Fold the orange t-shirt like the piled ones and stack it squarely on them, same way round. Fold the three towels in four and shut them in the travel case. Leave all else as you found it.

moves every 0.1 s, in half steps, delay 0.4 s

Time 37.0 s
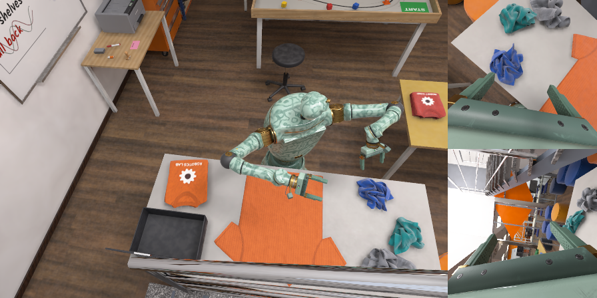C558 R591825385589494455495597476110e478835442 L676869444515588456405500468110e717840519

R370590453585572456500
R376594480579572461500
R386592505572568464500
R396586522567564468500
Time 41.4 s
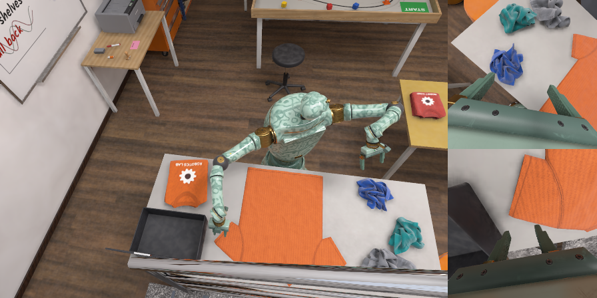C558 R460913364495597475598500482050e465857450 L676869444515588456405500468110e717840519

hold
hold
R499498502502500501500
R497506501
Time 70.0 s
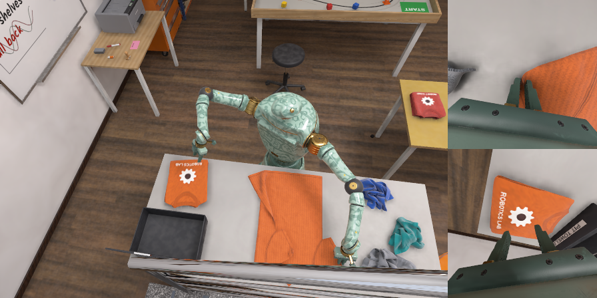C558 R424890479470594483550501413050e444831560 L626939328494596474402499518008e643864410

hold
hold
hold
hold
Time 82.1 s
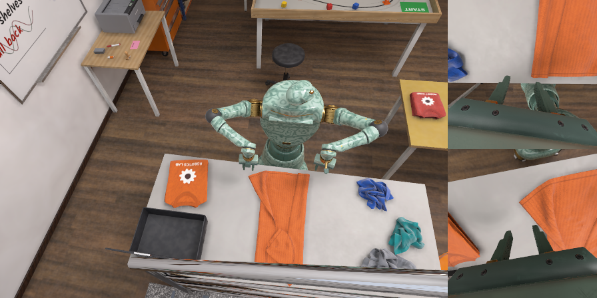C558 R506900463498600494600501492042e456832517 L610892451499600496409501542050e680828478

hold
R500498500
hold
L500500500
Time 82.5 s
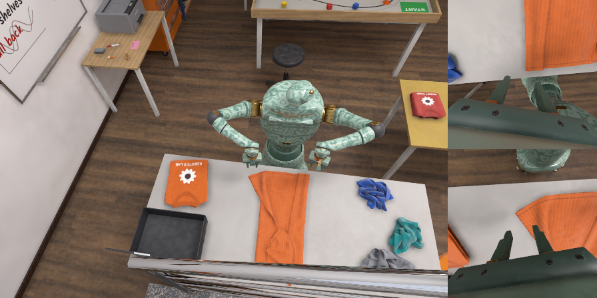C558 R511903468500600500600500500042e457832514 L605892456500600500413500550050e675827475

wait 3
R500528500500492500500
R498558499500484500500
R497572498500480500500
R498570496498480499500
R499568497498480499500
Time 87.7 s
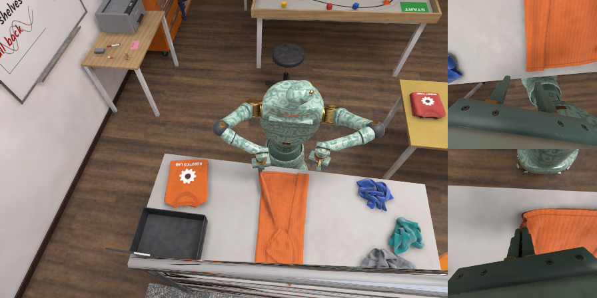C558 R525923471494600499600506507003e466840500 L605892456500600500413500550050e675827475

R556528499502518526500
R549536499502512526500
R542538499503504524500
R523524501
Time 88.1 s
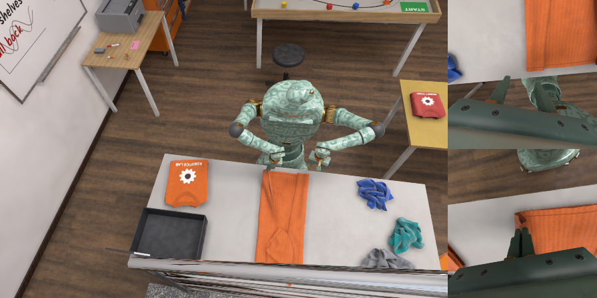C558 R538922472475597503596525490003e489831489 L605892456500600500413500550050e675827475

R509508501
R499500502500500500500 L499498502
hold
hold
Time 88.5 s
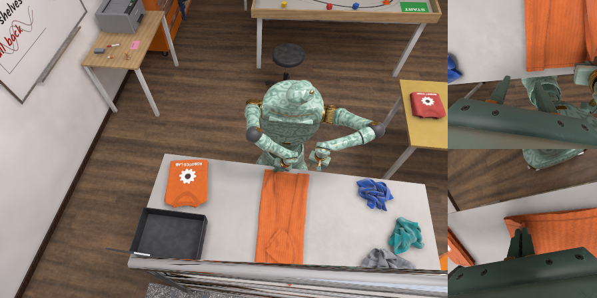C558 R548929472458591507589542484003e514833482 L605893456500600500413500550050e675827475

R518504498
R537510496
R543518493e533530491
R538520494e516544487
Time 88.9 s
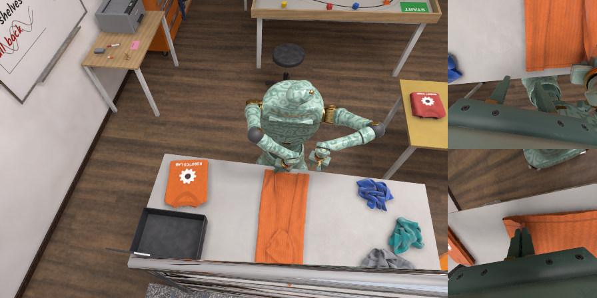C558 R548930472458591507589542484003e516834481 L605892456500600500413500550050e675827475

R522518496e505538489
R511516498e500528493
R507514500e497526493
R504512501e496520495
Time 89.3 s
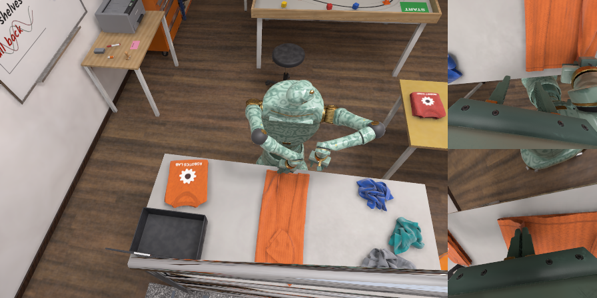C558 R555932471458590508589543484003e521838480 L606892456500600500413500550050e675827475

R502508501e499512497
Re498504499
hold
hold
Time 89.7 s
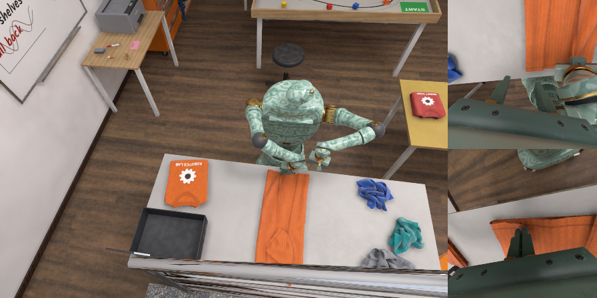C558 R558936470458591507589542484003e522845478 L605892456500600500413500550050e675827475

R503496499500500500511
R506496499500500500527
R509494501
R510494499
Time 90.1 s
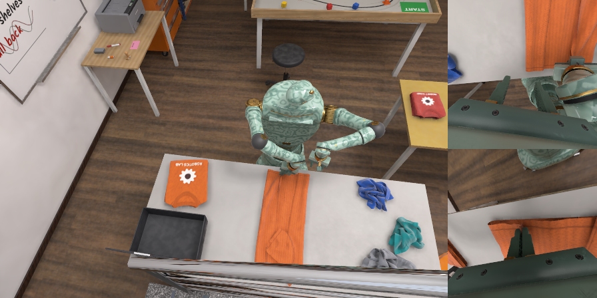C558 R558936470458591507589542484003e522847478 L605892456500600500413500550050e675827475

R508492498
R508492498500500500510
R510484499499500494500
R513476499497500491500
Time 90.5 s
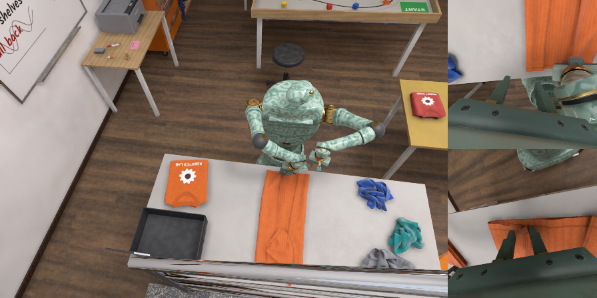C558 R560936470458591507589542484030e522846478 L605892456500600500413500550050e675827475

R513470499498500489500
R512470501499500487506
R493468503500492483500
R474466507499482480500
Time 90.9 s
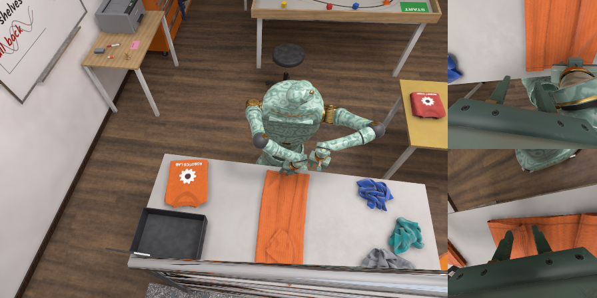C558 R562933469460592507590540484040e523845478 L605892456500600500413500550050e675827475

R463464509498476477500
R463464509498476477500 L499500502500504500496
R463464509500476476500 L498508503500514500500
R466466508500476478500 L497516505500526500500
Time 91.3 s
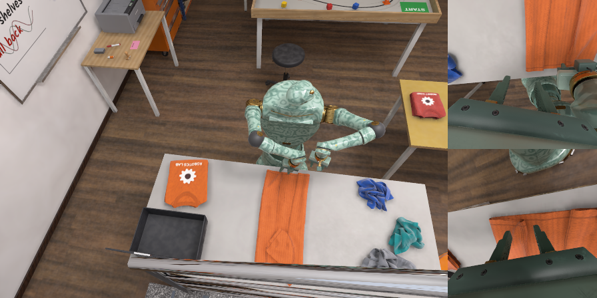C558 R562927469470595504595530488046e517841479 L606893456500600500413500550050e675827475

R471478507502470487500 L494518506500532500500
R481490504502464494500 L496518507500532500500
R486496503503462499500 L497520505500534500500
R486498500503462499500 L496520507500534500500
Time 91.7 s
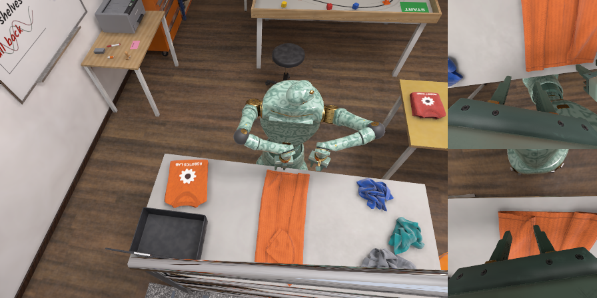C558 R554919471488599499599512505046e496839483 L605894456500600500417500556046e675828475

R484498502503460499500 L496518507500532500500
R484498502501460498500 L494518506500532500500
R486496503501462498500e476520508 L494518506500534500500
R486496503501462498500e478522507 L496520507500534500500
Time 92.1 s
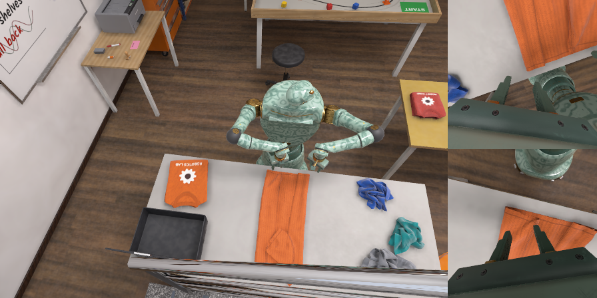C558 R550917472493600498595507530046e486841486 L604898457500600500433500574046e675832473

R484496502501460498500e477518509 L496520507500532500500
R484498502503460499500e478522507 L496520507500532500500
R487496501503462499500 L494518506500532500500
R486496503501462498500 L496518507500534500500
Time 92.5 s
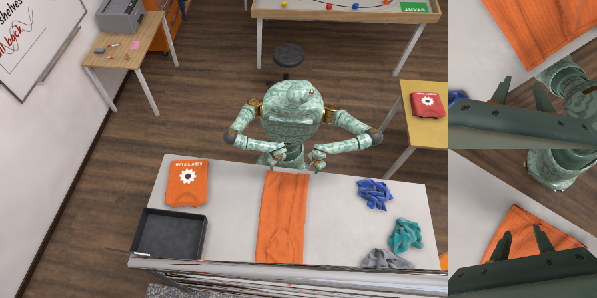C558 R547916472495600498582505556046e481845487 L603902459500600500453500588046e674836470

R484496502501460498500 L496518507500534500500
R484498502501460498500 L496520507500532500500
R487498501501462498500 L494520506500532500500
R487496501501462498500 L494518506500532500500
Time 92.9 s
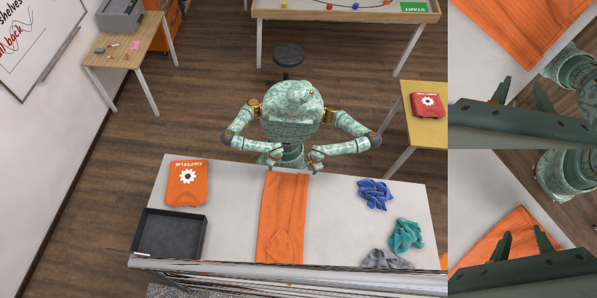C558 R544916472497600499563503578046e476850489 L602906460500600500475500597046e674840468

R486496503503462499500 L496518507500532500500
R484496502502464501500 L496518507500530500500
R492498502500476500500 L498512503500520500500
hold
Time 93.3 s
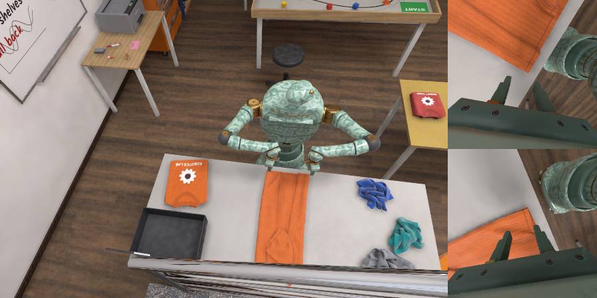C558 R541915472499600499538501593046e472853491 L601911461500600500500500600046e673844466

hold
hold
R505522503 L495522504497500501497
R511546505494500501500 L489546505494500501500
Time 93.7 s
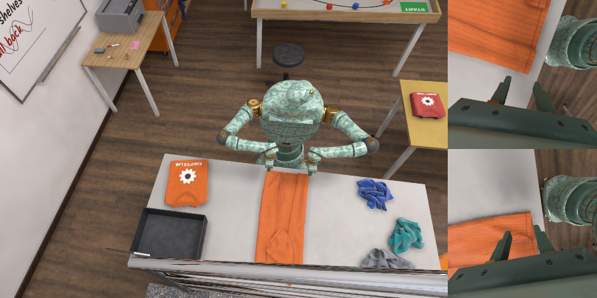C558 R538915473500600500517500599046e469855493 L600914462500600500518500598046e672848465

R516558506 L489560505494500501500
R516556506493500500500 L491558503494500501500
R516554506493500500500 L489558505492500502500
R514552504493500500500 L489556505
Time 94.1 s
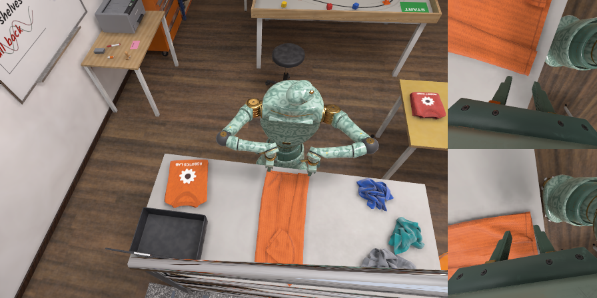C558 R539918473500600499517501599046e469857493 L599917462500600499518501598043e672849465

R509550504 L492552504
R503542502 L499544502497500501500
R499530502 L502528501
R499518502 L502516501
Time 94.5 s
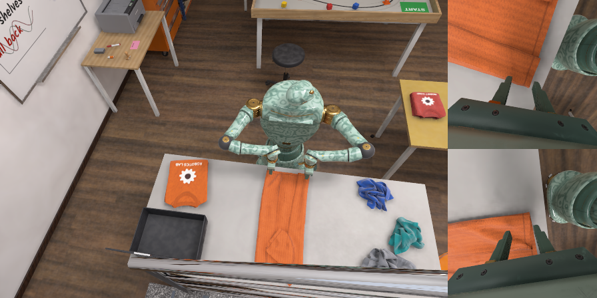C558 R542930474499600494517506598046e472865490 L597930463499600494518506598043e669857462

R499512502e501516503 L500512500
R500510500e501514503 L500510500
Re502508501 L500508500
hold
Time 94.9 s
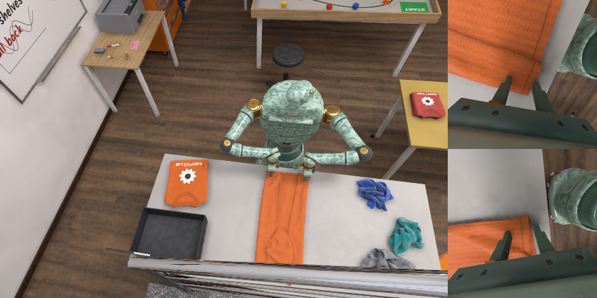C558 R543938474499600493517507598046e473871490 L596938463499600493518507598043e667863461

hold
R500506500
R500508500
hold
hold
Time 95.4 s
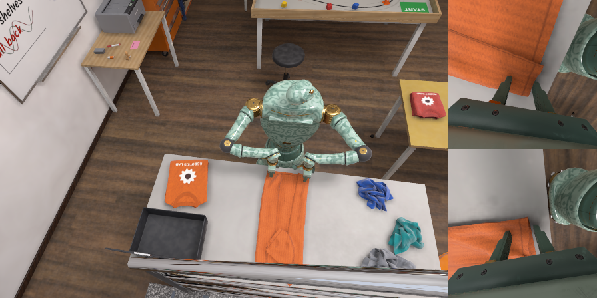C558 R543940474499600493517507598046e473874491 L596938463499600493518507598043e667864461

R499508497500502500492 L499508497500500500495
R501508496500502500486 L501508496500500500490
R499508494500500500500 L499508494500500500490
R499508494500500500493 L500506493499500502492
R499508494 L500506493
R499508497502500501494 L499504494498500499493
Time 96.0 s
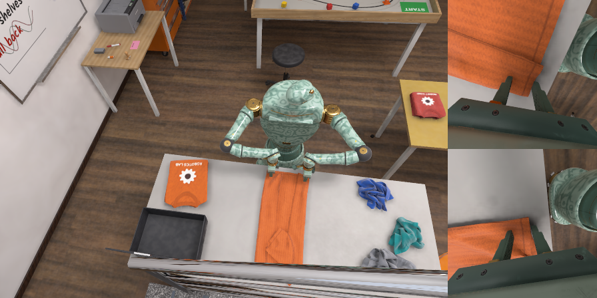C558 R543940474499600493518507598032e473874491 L596939463499600494518506598033e667864461

R498508496 L499504494
R498508496503500499493 L499502494500500500494
L500504493
R498508496500500500495 L501504496500500500494
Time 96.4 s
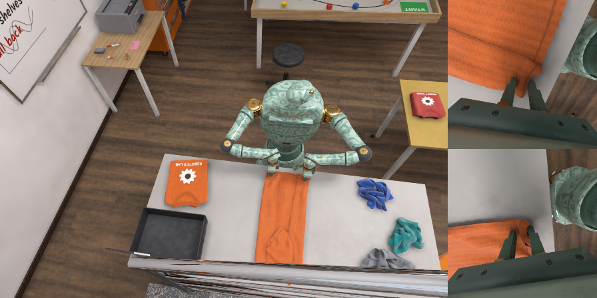C558 R543940473499600492518508598019e473874490 L596939462498600493518507598019e667865461

R499508494500500500500 L501504496
R498510496 L499504494500500500495
R498510496 L500504493500498500495
R497508493 L499504494
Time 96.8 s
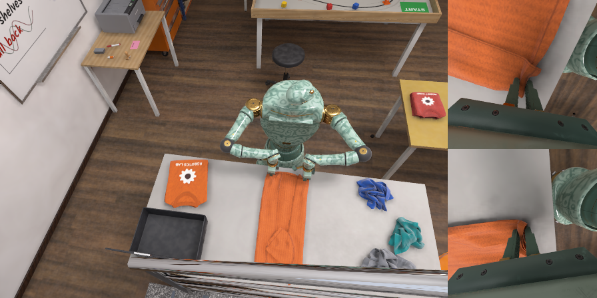C558 R543940472499600492517508598008e473874490 L596939461499600493518507598010e667865461

hold
L499502497
hold
hold
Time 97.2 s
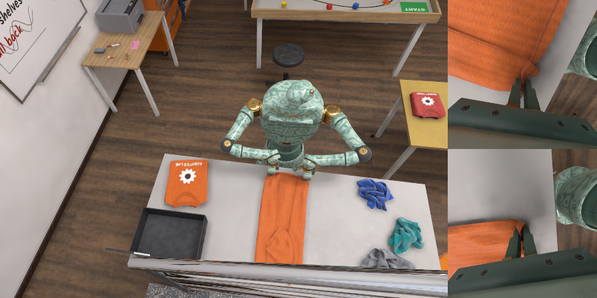C558 R543940471499600492517508598007e473874490 L596939460499600492517508598008e667865461

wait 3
R498492499496500502500 L500488500497500501500
R497476501492500502500 L500472500492500502500
R499464502489500502495 L500462500487500501500
R501458503486500503500 L501460503486500503500
R502458501486500503500 L501460503486500503500
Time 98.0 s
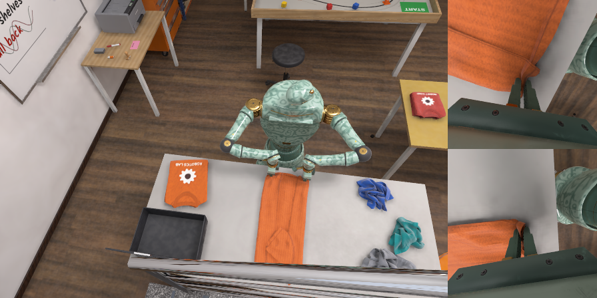C558 R543940471499600492517508598007e473874490 L596939460499600492517508598008e667865461

R502462501489500502500 L501464503489500502500
R500476500 L499478502
R499492502497500501500 L499492502
hold
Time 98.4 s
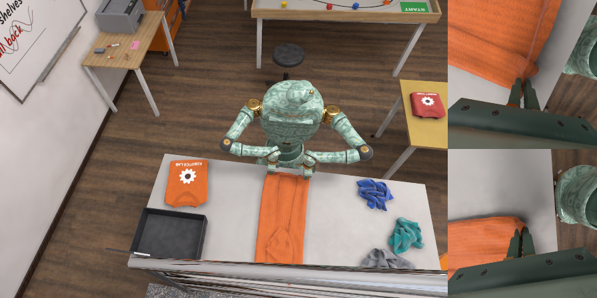C558 R542933471497599485517516597004e473868490 L596932460497599485517516597008e668860461

hold
R502512501506500499500 L502512501503500499500
R501524503510500499500 L501526503508500498500
R501530503511500498500 L501534503513498499500
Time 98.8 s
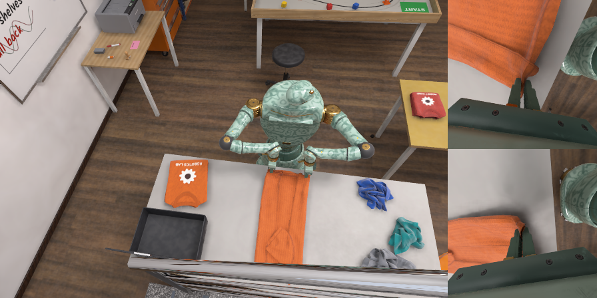C558 R542928471496598480517521596004e473864490 L596927460496598480517520596008e668857462

R501530503511500498500 L501534503513498499500
R501530503511500498500 L501532503511500498500
R501528503511500498526 L501530503511500498500
R499516504508500498500 L502520501508500498500
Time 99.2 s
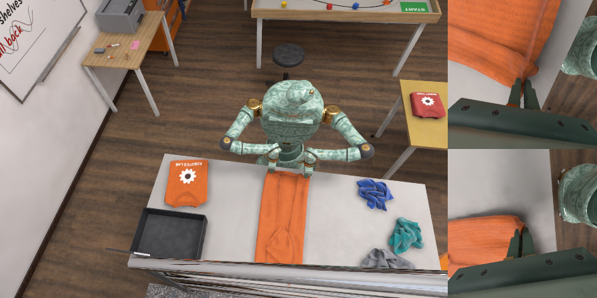C558 R542931471497599483517517597004e473866490 L596930460497598483517518597008e668859462

R500504507
R502498508
R502496508500500500530
R502488508
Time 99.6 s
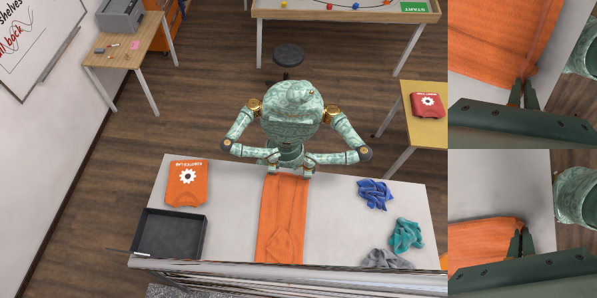C558 R543937471498600492518509598012e473871490 L596937460498600491517509598008e667863461

R502482508
R502478508
R502480508
R501486506
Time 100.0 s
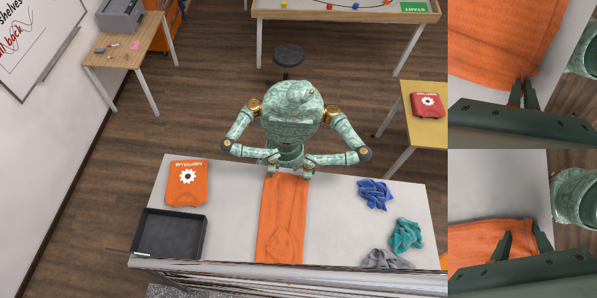C558 R543937473499600493518507598059e473871490 L596938460499600493517507598008e667864461

hold
hold
R500500500
hold
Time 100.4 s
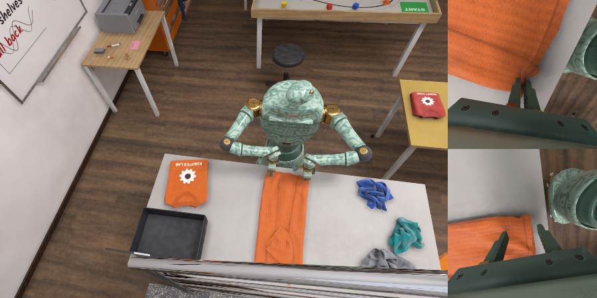C558 R543933474499600493518507598060e473868490 L596938460499600493517507598008e667864461

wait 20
R499516494500500500496
R497532491
R497532493
R499520497e499524504
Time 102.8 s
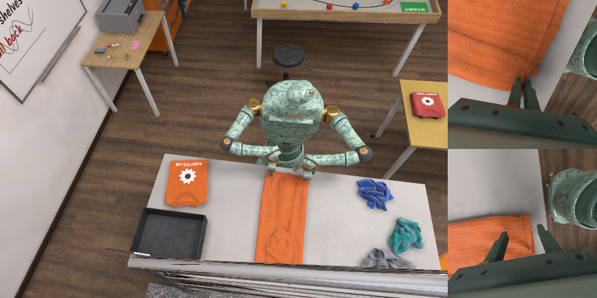C558 R543933474499600493518507598060e473868490 L596938460499600493517507598008e667864461

R502514501
R502514501
hold
hold
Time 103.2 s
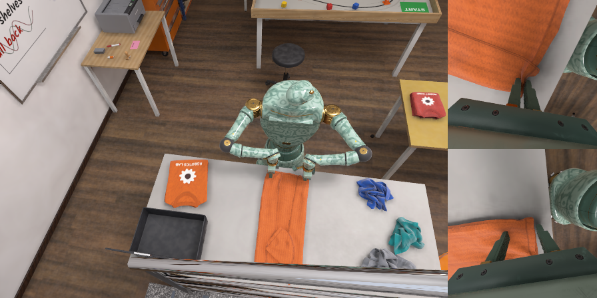C558 R542938473499600494518507598056e473871490 L596938460499600493517507598008e667864461

hold
R499506497497500501494
R501506496497500501488
R498506492
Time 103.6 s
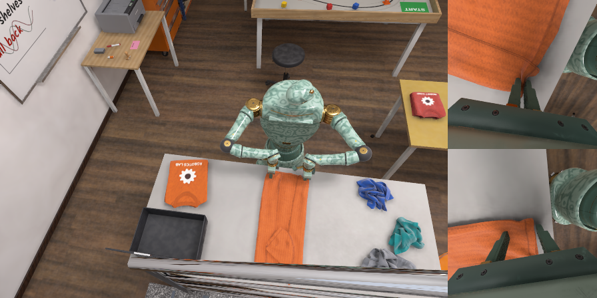C558 R543940473499600494518506598056e473874491 L596938460499600493517507598008e667864461

R498506492498500499493
R498506492
R499506494500500500494
R498506492
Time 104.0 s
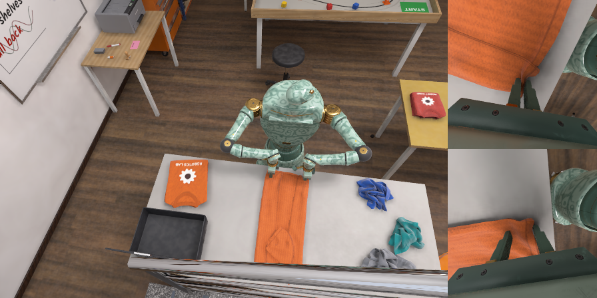C558 R543940473498600494517507598044e473874490 L596938460499600493517507598008e667864461

R498506492500500500493
R497506493
R498506496500500500494
R499506494
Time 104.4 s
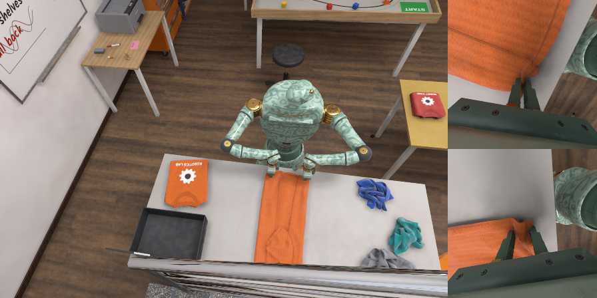C558 R543940471498600493517507598031e473874491 L596938460499600493517507598008e667864461

R499506494503500499494
R497506493
R498506496500500500495
R499508494
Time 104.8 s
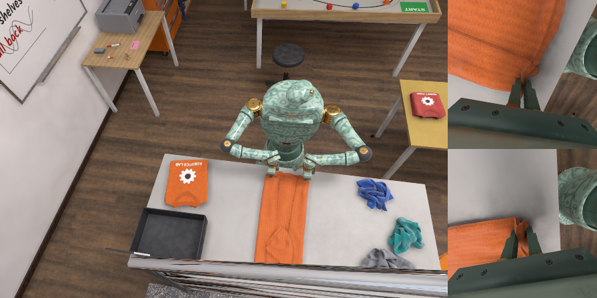C558 R542940470499600492517508598018e473874491 L596938460499600493517507598008e667864461

R499508494
R497508493
R497508493
hold
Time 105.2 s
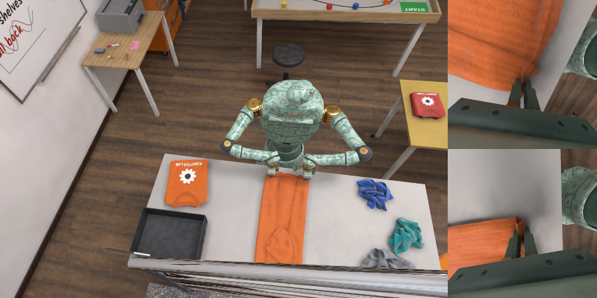C558 R542940469499600492517508598008e473874491 L596938460499600493517507598008e667864461

hold
hold
hold
hold
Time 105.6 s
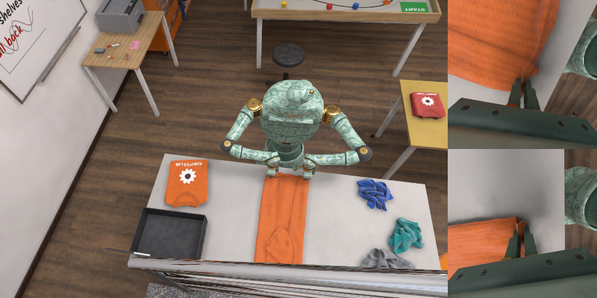C558 R542940467499600492517508598008e473874490 L596938460499600493517507598008e667864461

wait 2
R499490502496502502500 L500484500494500501500
R501472503492502502500 L499470502490500501500
R502460504487500501500 L501462503489500502500
R501456506487500501500 L501462503489500502500
R501456506488500504500 L501462503486500503500
R499460504489500502500 L499464502487500501500
R501476503 L499478502
